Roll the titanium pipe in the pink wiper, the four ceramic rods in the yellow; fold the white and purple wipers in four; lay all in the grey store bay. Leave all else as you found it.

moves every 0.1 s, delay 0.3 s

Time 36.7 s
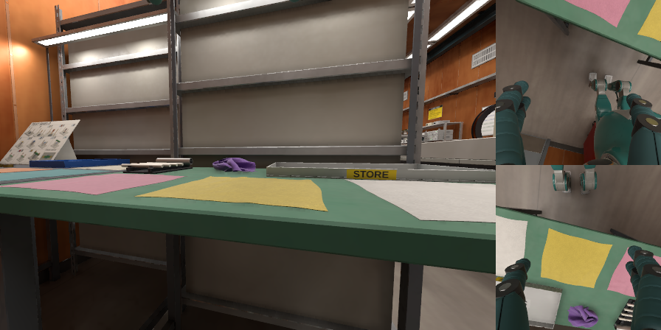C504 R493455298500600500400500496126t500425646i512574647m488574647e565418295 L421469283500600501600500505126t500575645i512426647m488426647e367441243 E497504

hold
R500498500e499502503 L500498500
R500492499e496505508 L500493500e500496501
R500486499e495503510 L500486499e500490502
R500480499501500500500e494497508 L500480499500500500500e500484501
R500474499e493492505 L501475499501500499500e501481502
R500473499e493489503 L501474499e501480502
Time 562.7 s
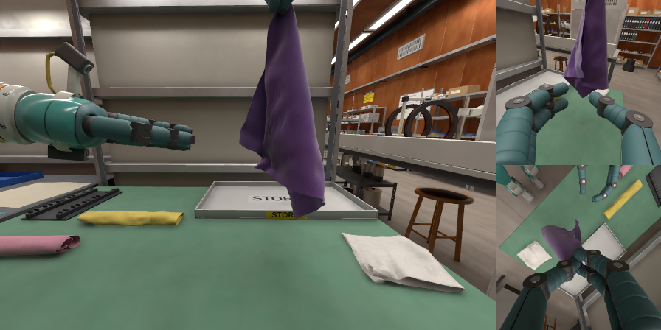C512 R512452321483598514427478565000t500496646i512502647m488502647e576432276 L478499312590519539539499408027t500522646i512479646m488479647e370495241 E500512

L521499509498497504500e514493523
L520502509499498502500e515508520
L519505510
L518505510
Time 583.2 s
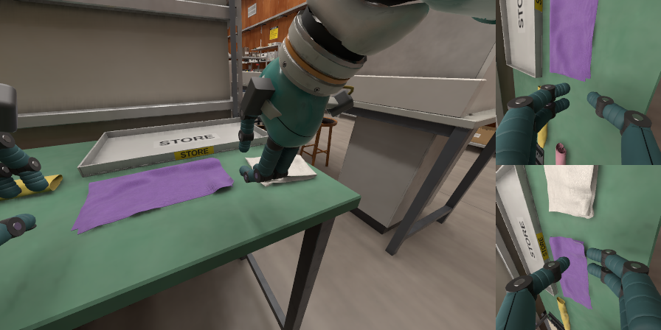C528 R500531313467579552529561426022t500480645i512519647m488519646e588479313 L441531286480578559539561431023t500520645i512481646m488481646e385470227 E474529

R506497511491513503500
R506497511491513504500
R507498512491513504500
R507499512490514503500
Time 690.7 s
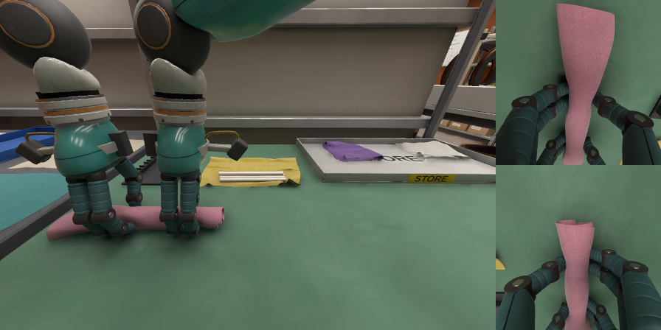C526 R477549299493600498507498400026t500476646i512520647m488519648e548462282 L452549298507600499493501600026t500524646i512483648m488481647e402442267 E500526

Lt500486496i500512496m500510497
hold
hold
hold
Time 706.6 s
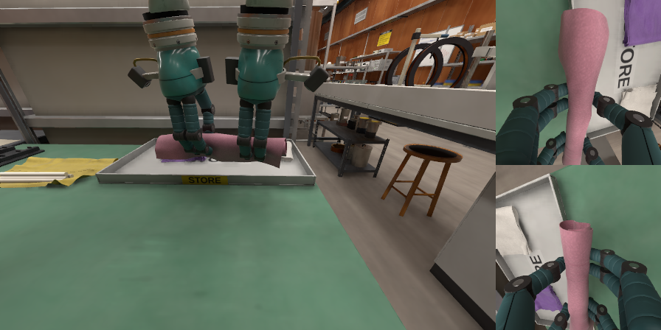C525 R504526324498597525481524405022t500478645i512518647m488518646e568439284 L479526328511597523516476596023t500523646i512484647m488482647e420434277 E500526

hold
hold
hold
hold
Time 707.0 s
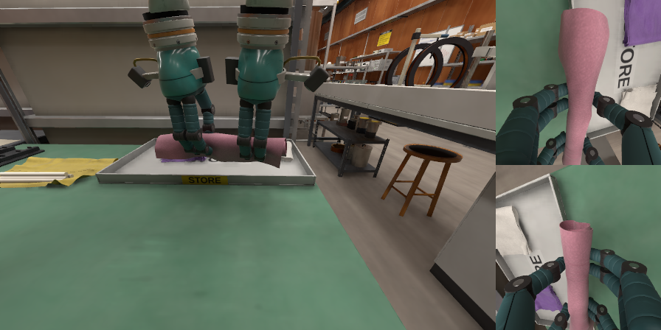C525 R504526324498597525481524405022t500478645i512518647m488518646e568439284 L479526328511597523516476596023t500523646i512484647m488482647e420434277 E500526

hold
hold
hold
hold
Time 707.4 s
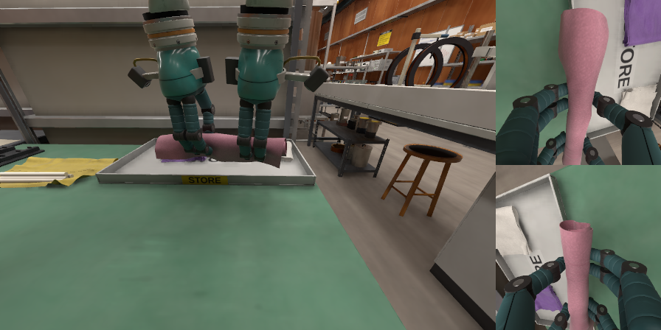C525 R504526324498597525481524405022t500478645i512518647m488518646e568439284 L479526328511597523516476596023t500523646i512484647m488482647e420434277 E500526

hold
hold
hold
hold
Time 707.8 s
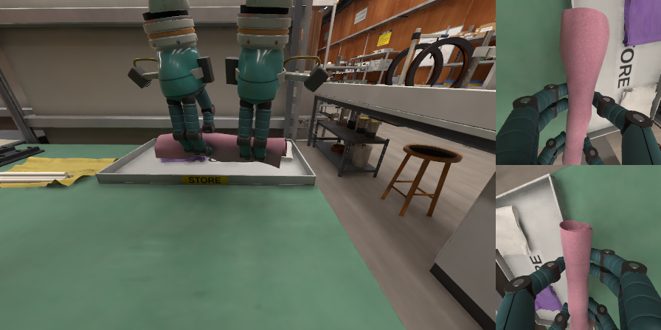C525 R504526324498597525481524405023t500478645i512518647m488518646e568439284 L479526328511597523516476596023t500523646i512484647m488482647e420434277 E500526

hold
hold
hold
hold
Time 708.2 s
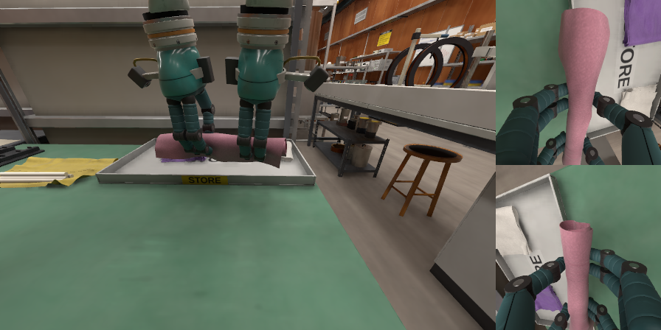C525 R504526324498597525481524405023t500478645i512518647m488518646e568439284 L479526328511597523516476596023t500523646i512484647m488482647e420434277 E500526

hold
hold
hold
hold
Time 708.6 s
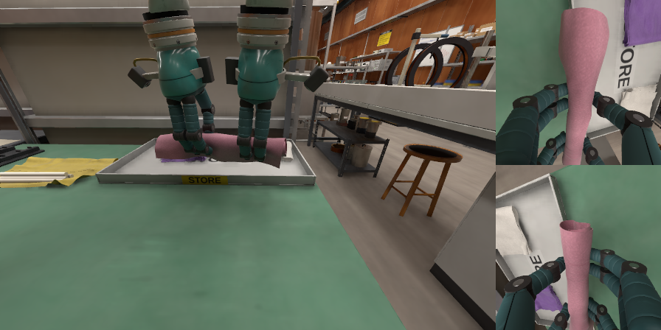C525 R504526324498597525481524405022t500478645i512518647m488518646e568439284 L479526328511597523516476596023t500523646i512484647m488482647e420434277 E500526

hold
hold
hold
hold
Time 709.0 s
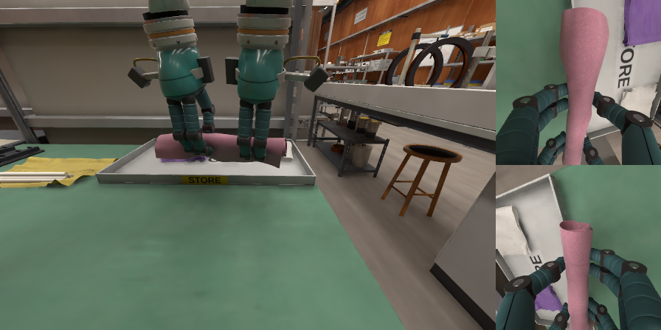C525 R504526324498597525481524405023t500478645i512518647m488518646e568439284 L479526328511597523516476596023t500523646i512484647m488482647e420434277 E500526

hold
hold
hold
hold
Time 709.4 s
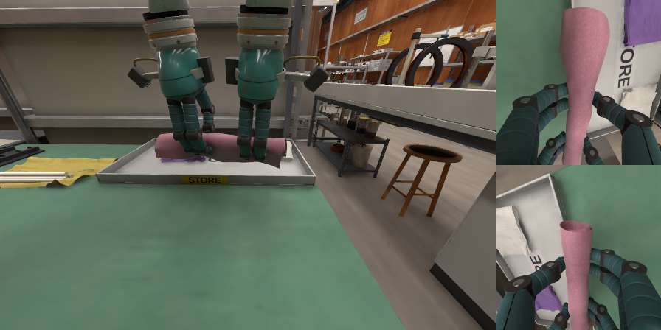C525 R504526324498597525481524405022t500478645i512518647m488518646e568439284 L479526328511597523516476596023t500523646i512484647m488482647e420434277 E500526

hold
hold
hold
hold
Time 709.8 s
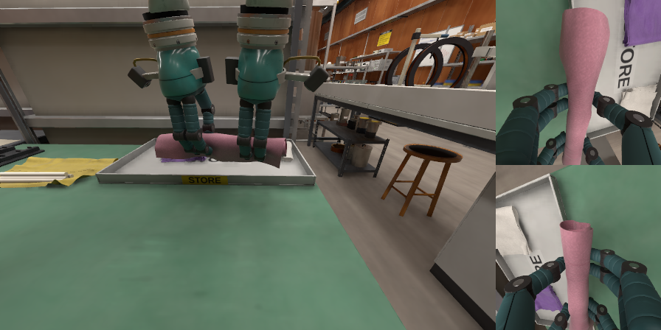C525 R504526324498597525481524405023t500478645i512518647m488518646e568439284 L479526328511597523516476596023t500523646i512484647m488482647e420434277 E500526

hold
hold
hold
hold
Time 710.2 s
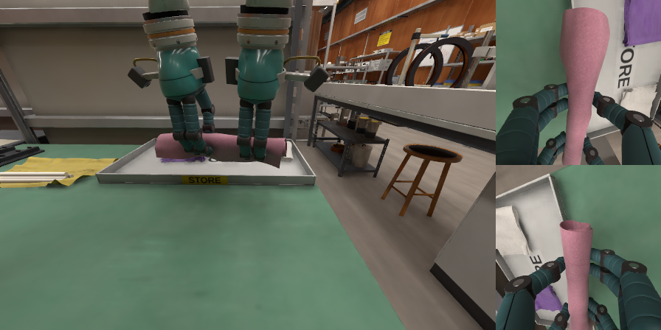C525 R504526324498597525481524405023t500478645i512518647m488518646e568439284 L479526328511597523516476596023t500523646i512484647m488482647e420434277 E500526

hold
hold
hold
hold
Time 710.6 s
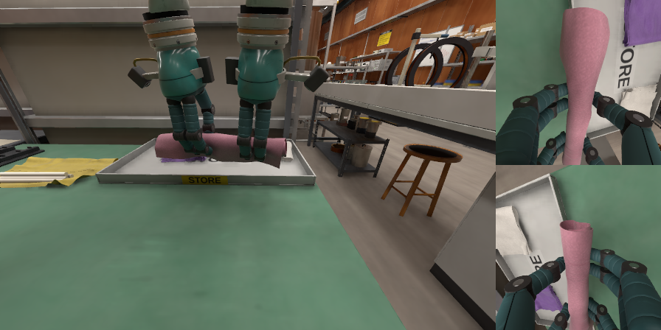C525 R504526324498597525481524405023t500478645i512518647m488518646e568439284 L479526328511597523516476596023t500523646i512484647m488482647e420434277 E500526

hold
hold
hold
hold
hold
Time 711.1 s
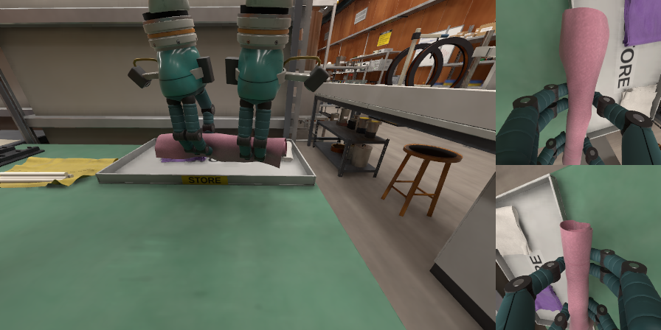C525 R504526324498597525481524405022t500478645i512518647m488518646e568439284 L479526328511597523516476596023t500523646i512484647m488482647e420434277 E500526

hold
hold
hold
hold
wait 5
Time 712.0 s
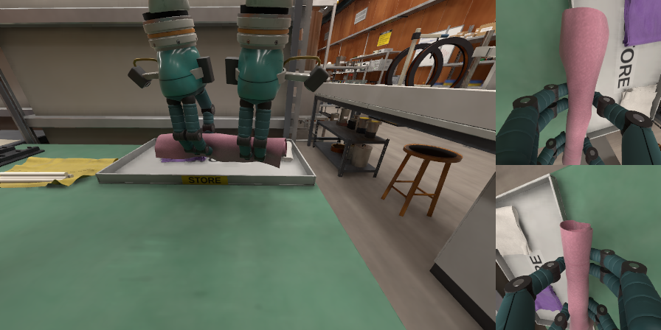C525 R504526324498597525481524405022t500478645i512518647m488518646e568439284 L479526328511597523516476596023t500523646i512484647m488482647e420434277 E500526

hold
hold
hold
hold
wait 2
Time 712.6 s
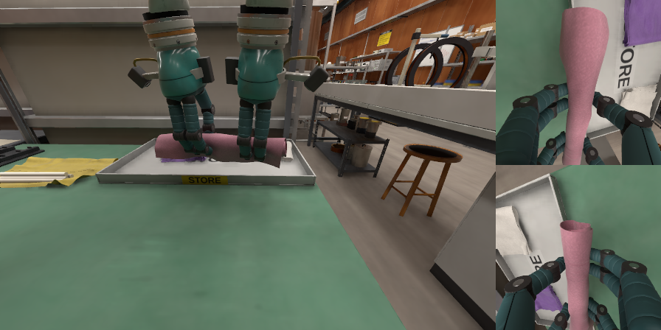C525 R504526324498597525481524405023t500478645i512518647m488518646e568439284 L479526328511597523516476596023t500523646i512484647m488482647e420434277 E500526

hold
hold
hold
hold
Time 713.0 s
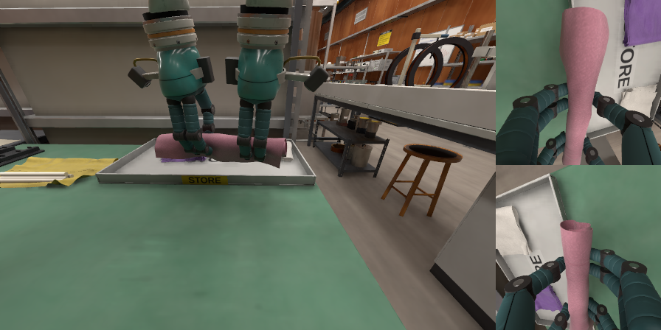C525 R504526324498597525481524405022t500478645i512518647m488518646e568439284 L479526328511597523516476596023t500523646i512484647m488482647e420434277 E500526

hold
hold
hold
hold
hold
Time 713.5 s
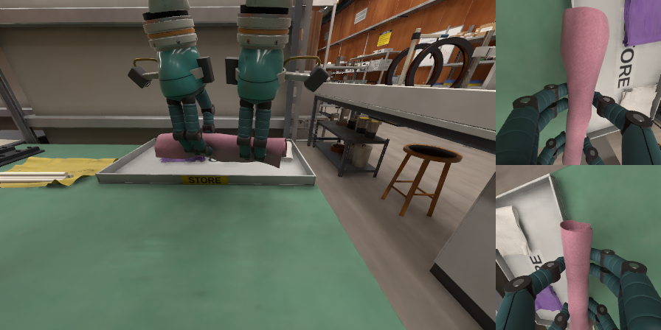C525 R504526324498597525481524405023t500478646i512518647m488518646e568439284 L479526328511597523516476596023t500523646i512484647m488482647e420434277 E500526

hold
hold
hold
hold
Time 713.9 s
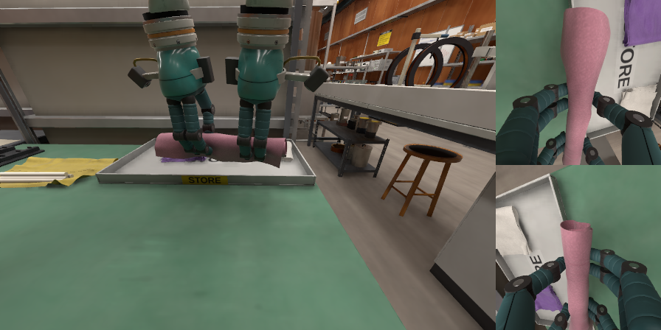C525 R504526324498597525481524405023t500478646i512518647m488518646e568439284 L479526328511597523516476596023t500523646i512484647m488482647e420434277 E500526

hold
hold
hold
hold
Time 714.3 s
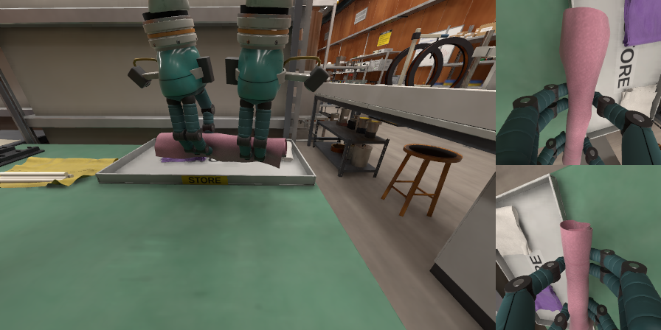C525 R504526324498597525481524405022t500478645i512518647m488518646e568439284 L479526328511597523516476596023t500523646i512484647m488482647e420434277 E500526

hold
hold
hold
hold
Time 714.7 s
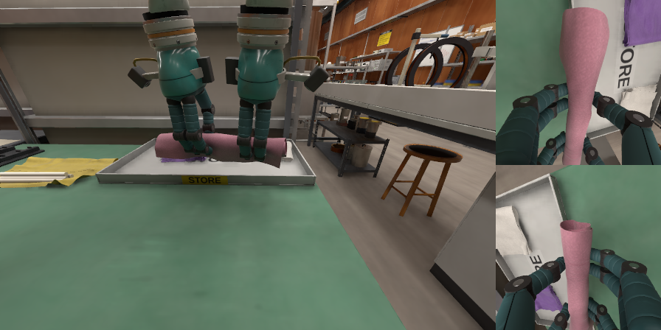C525 R504526324498597525481524405022t500478645i512518647m488518646e568439284 L479526328511597523516476596023t500523646i512484647m488482647e420434277 E500526

hold
hold
hold
hold
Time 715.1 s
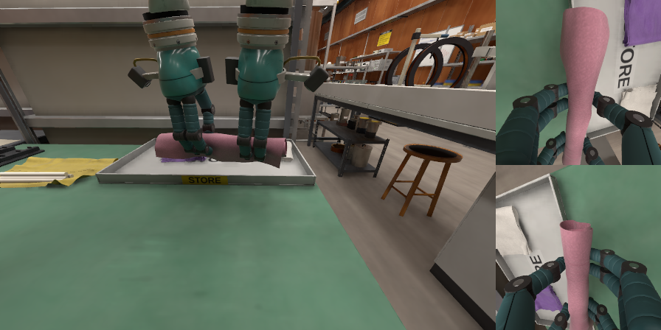C525 R504526324498597525481524405022t500478645i512518647m488518646e568439284 L479526328511597523516476596023t500523646i512484647m488482647e420434277 E500526

hold
hold
hold
hold
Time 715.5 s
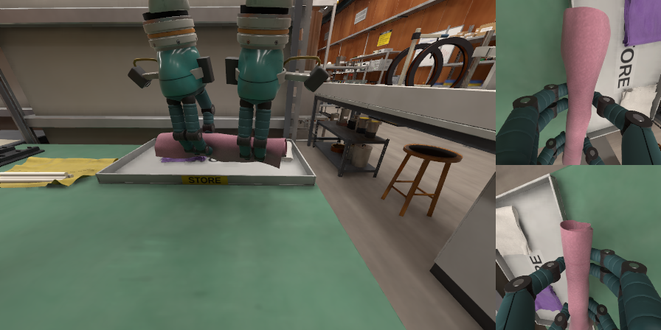C525 R504526324498597525481524405023t500478645i512518647m488518646e568439284 L479526328511597523516476596023t500523646i512484647m488482647e420434277 E500526

hold
hold
hold
hold
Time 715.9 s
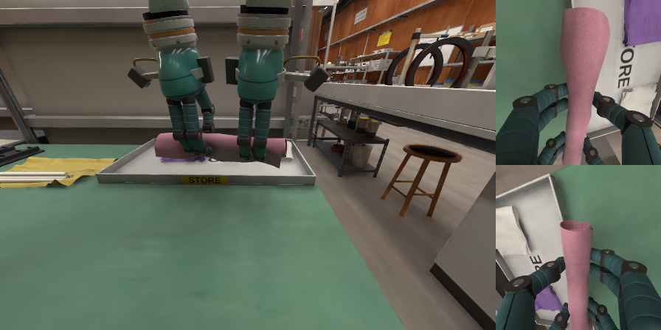C525 R504526324498597525481524405022t500478645i512518647m488518646e568439284 L479526328511597523516476596023t500523646i512484647m488482647e420434277 E500526

hold
hold
hold
hold
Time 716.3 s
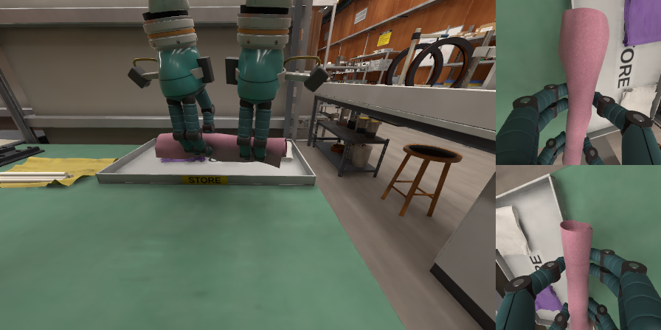C525 R504526324498597525481524405023t500478645i512518647m488518646e568439284 L479526328511597523516476596023t500523646i512484647m488482647e420434277 E500526

hold
hold
hold
hold
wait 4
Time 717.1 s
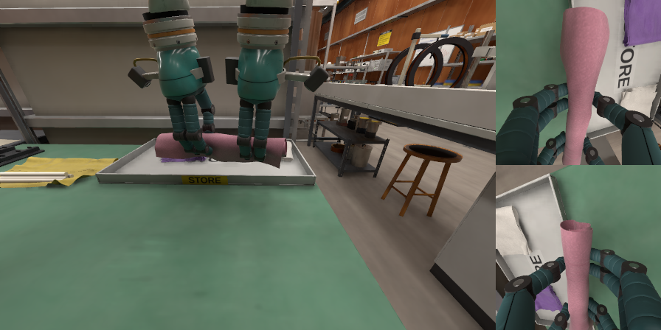C525 R504526324498597525481524405022t500478645i512518647m488518646e568439284 L479526328511597523516476596023t500523646i512484647m488482647e420434277 E500526

hold
hold
hold
hold
hold
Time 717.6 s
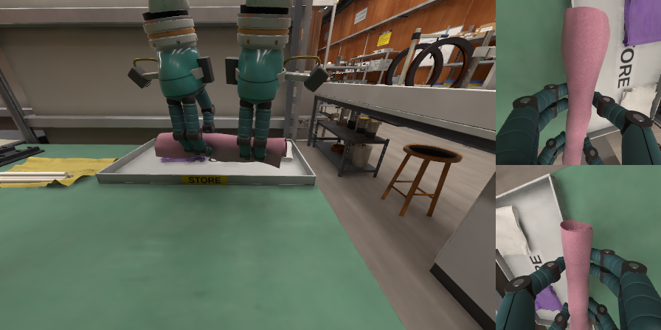C525 R504526324498597525481524405023t500478645i512518647m488518646e568439284 L479526328511597523516476596023t500523646i512484647m488482647e420434277 E500526

hold
R504500504501500500500 L503500504501500500500
R508500508502500500500 L508500508502500500500
R511501513503500499500 L512500513503500499500
R513501517504500499500 L514501516504499499500
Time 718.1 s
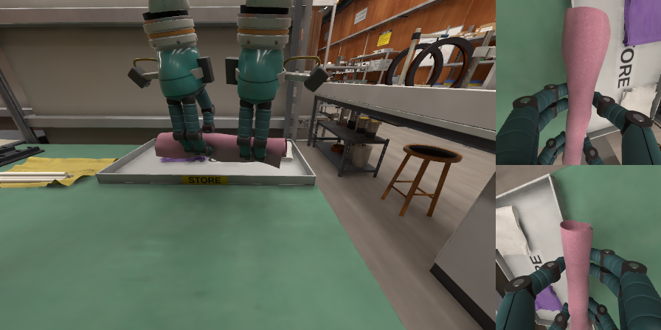C525 R504526324498597525481524405022t500478645i512518647m488518646e568439284 L479526328511597523516476596023t500523646i512484647m488482647e420434277 E500526

R513502518504501499500 L514501518504499499500
R513502518504501499500 L514501518505500499500
R513502519504500499500 L513502519505500499500
R512502519504500500500 L512503519505499499500
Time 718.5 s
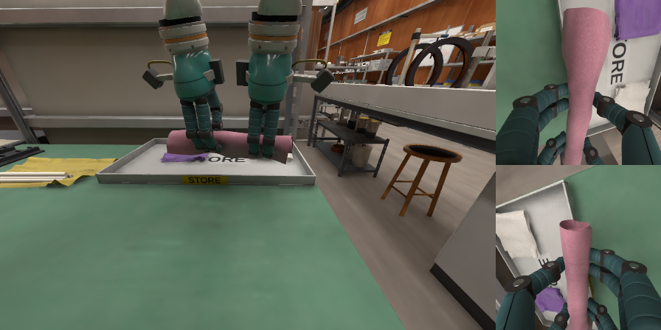C525 R508526329499596529481529406023t500478645i512518647m488518646e571440284 L483526334511596527516472595023t500523646i512484647m488482647e424436279 E500526

R511503520505500500500e501502501 L512503519505499498500
R510504520505500499500i500491497 L511503519505500498500
R509504520505501499500 L509503520505500499500
R509505519505501499500 L509505520505500499500
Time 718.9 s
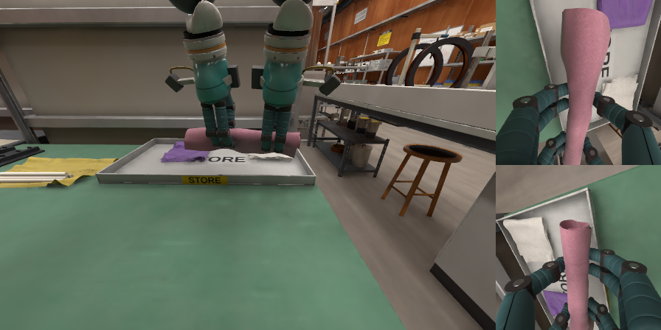C525 R513527338500594535480534408022t500478645i512517647m488518646e573442284 L489527342512594533515465593023t500523646i512484647m488482647e431439282 E500526

R508506520505500499500 L509506520505499499500
R507508520505500499500 L507508519505499499500
R505512517505501499500 L505512517505500499500
R502515513504501499500 L502515514504500499500
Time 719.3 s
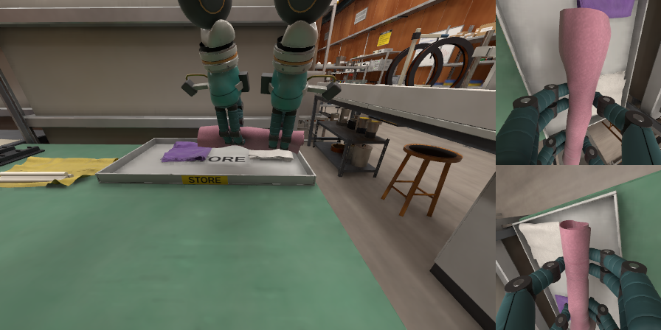C525 R518529347501591542480541411022t500478645i512517647m488518646e573444285 L493529351514591540514459590023t500523646i512485647m488482647e435443284 E500526

R500514509 L500514509
R500511505502500500500 L500510504502500500500
L500505501
R500502499
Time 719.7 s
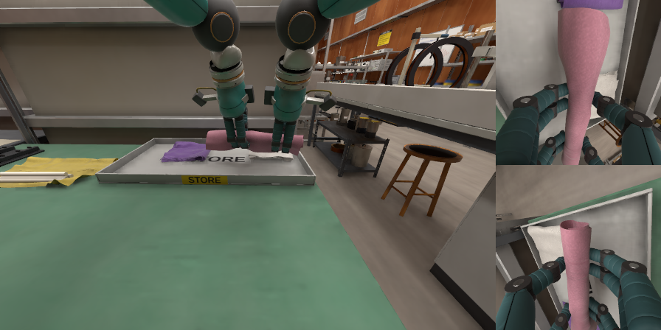C525 R520534354503588548481547414022t500478646i512517647m488518646e571449286 L495534359515588545513453587023t500523646i512484647m488482647e440450286 E500526

hold
hold
R500500500
hold
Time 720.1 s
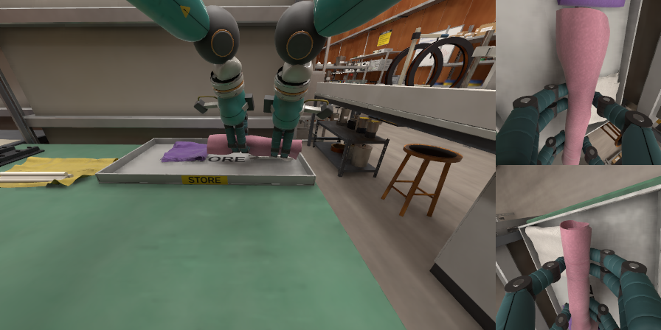C525 R520536356503587549481549415022t500478645i512517647m488518646e571451287 L495536360515587547513451586023t500523646i512484647m488482647e440451286 E500526

hold
hold
hold
hold
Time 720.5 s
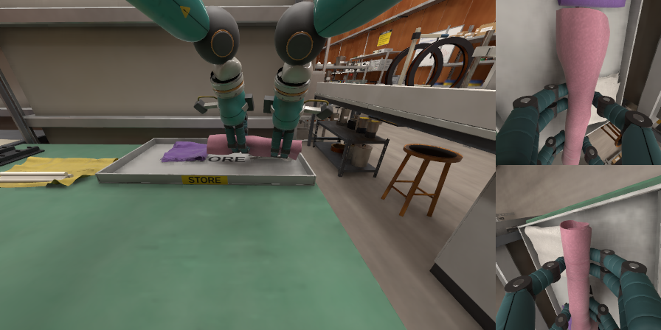C525 R520537356503587549481549415022t500478645i512517647m488518646e571451287 L495537360515587547513451586023t500523646i512485647m488482647e440451286 E500526

hold
hold
hold
hold
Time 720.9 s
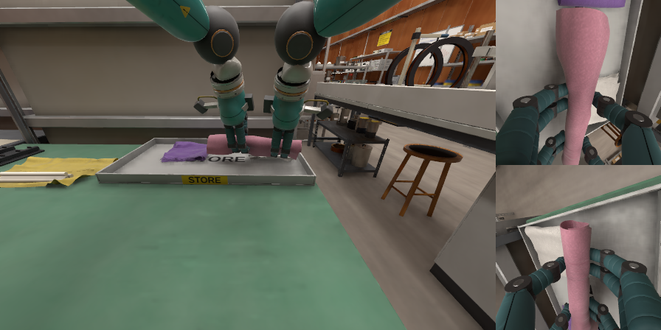C525 R520537356503587549481549415022t500478645i512517647m488518646e571451287 L495536360515587547513451586023t500523646i512484647m488482647e440451286 E500526

hold
hold
hold
hold
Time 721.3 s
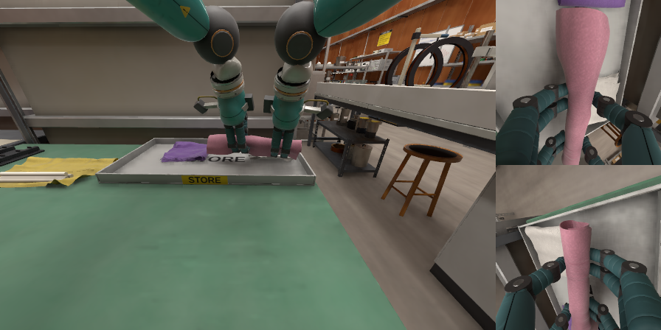C525 R520537356503587549481549415022t500478645i512517647m488518646e571451287 L495536360515587547513451586023t500523646i512484647m488482647e440451286 E500526

hold
hold
hold
hold
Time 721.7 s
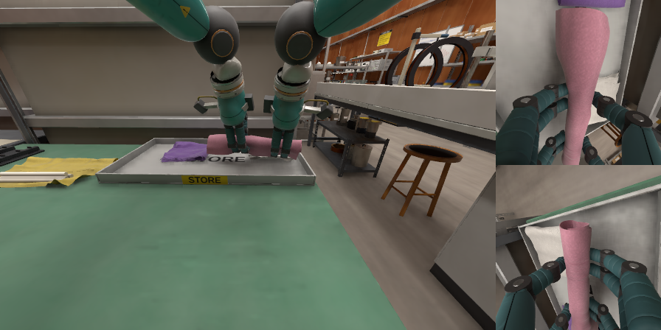C525 R520537356503587549481549415022t500478645i512517647m488518646e571451287 L495536360515587547513451586023t500523646i512484647m488482647e440451286 E500526

hold
hold
hold
hold
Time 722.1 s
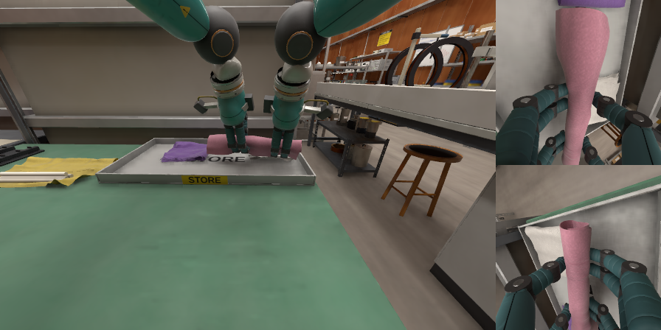C525 R520537356503587549481549415022t500478645i512517647m488518646e571451287 L495536360515587547513451586023t500523646i512484647m488482647e440451286 E500526

hold
hold
hold
hold
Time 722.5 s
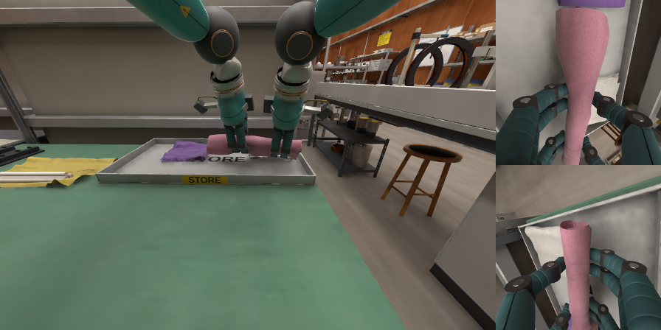C525 R520537356503587549481549415022t500478645i512517647m488518646e571451287 L495536360515587547513451586023t500523646i512485647m488482647e440451286 E500526

hold
hold
hold
hold
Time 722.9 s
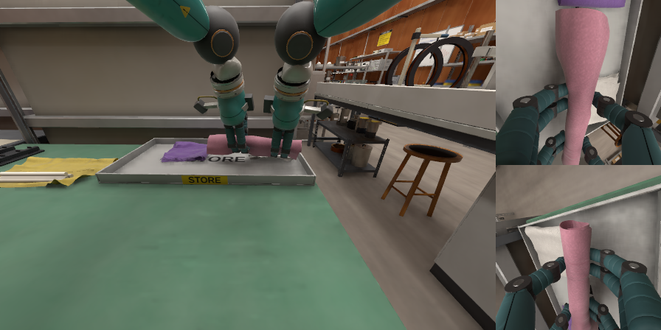C525 R520537356503587549481549415022t500478645i512517647m488518646e571451287 L495536360515587547513451586023t500523646i512484647m488482647e440451286 E500526

hold
hold
hold
hold
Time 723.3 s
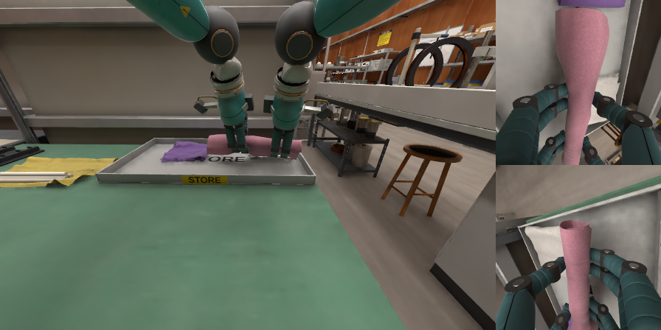C525 R520537356503587549481549415022t500478645i512517647m488518646e571451287 L495536360515587547513451586023t500523646i512484647m488482647e440451286 E500526

hold
hold
hold
hold
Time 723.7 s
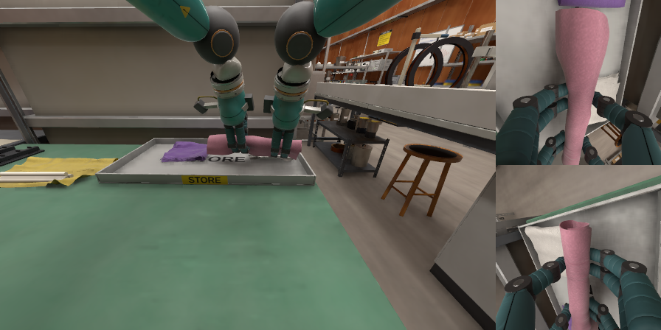C525 R520537356503587549481549415022t500478645i512517647m488518646e571451287 L495536360515587547513451586023t500523646i512484647m488482647e440451286 E500526

hold
hold
hold
hold
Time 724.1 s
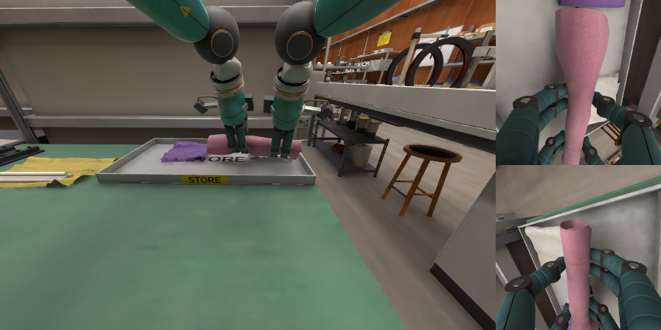C525 R520537356503587549481549415022t500478645i512517647m488518646e571451287 L495536360515587547513451586023t500523646i512484647m488482647e440451286 E500526

hold
hold
hold
hold
hold
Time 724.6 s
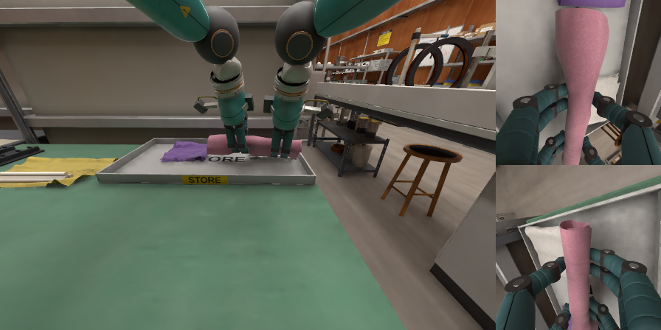C525 R520537356503587549481549415022t500478645i512517647m488518646e571451287 L495536360515587547513451586023t500523646i512484647m488482647e440451286 E500526

hold
hold
hold
hold
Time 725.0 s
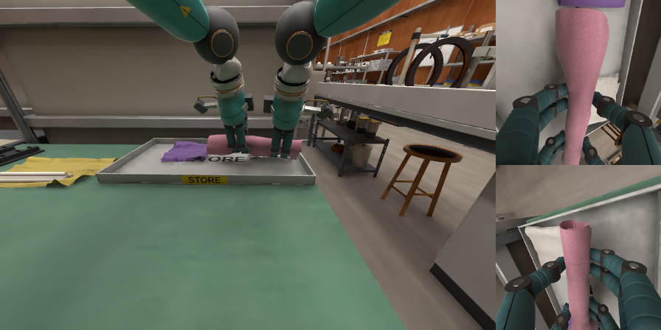C525 R520537356503587549481549415022t500478646i512517647m488518646e571451287 L495536360515587547513451586023t500523646i512484647m488482647e440451286 E500526

hold
hold
hold
hold
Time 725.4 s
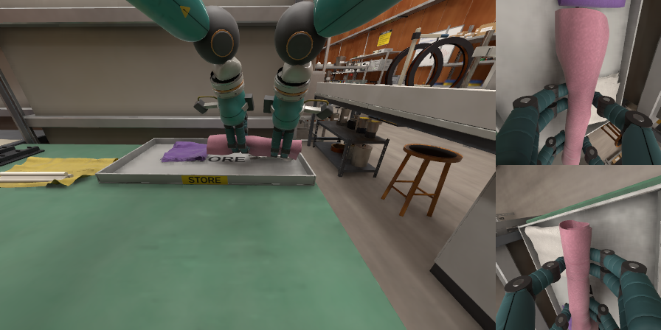C525 R520537356503587549481549415022t500478646i512517647m488518646e571451287 L495536360515587547513451586023t500523646i512484647m488482647e440451286 E500526

hold
hold
hold
hold
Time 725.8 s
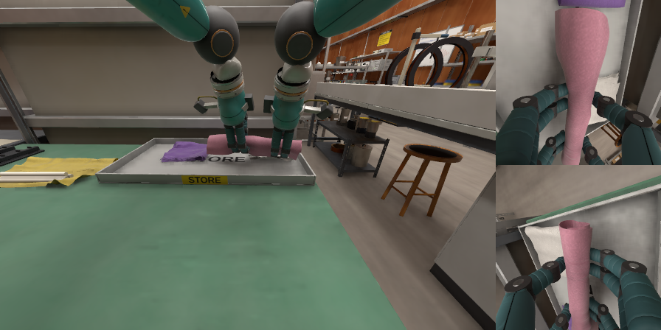C525 R520537356503587549481549415023t500478646i512517647m488518646e571451287 L495536360515587547513451586023t500523646i512484647m488482647e440451286 E500526

hold
hold
hold
hold
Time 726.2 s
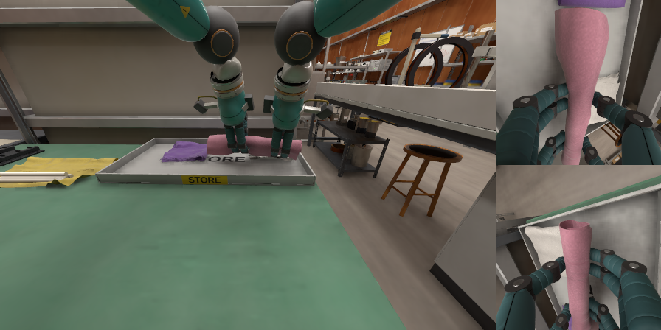C525 R520537356503587549481549415022t500478646i512517647m488518646e571451287 L495536360515587547513451586023t500523646i512484647m488482647e440451286 E500526

hold
hold
hold
R500501500499500500500 L500502500499499500500
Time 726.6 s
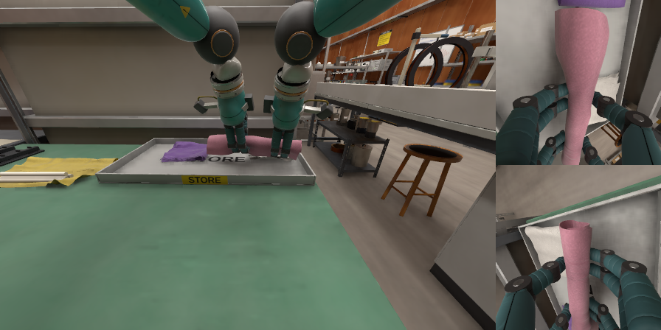C525 R520537356503587549481549415023t500478646i512517647m488518646e571451287 L495536360515587547513451586023t500523646i512484647m488482647e440451286 E500526

R499504499 L500504500
R499505499498500500500 L499505499499500500500
R499505498 L499504498498500500500
R499505498499500501500 L499504498498500500500
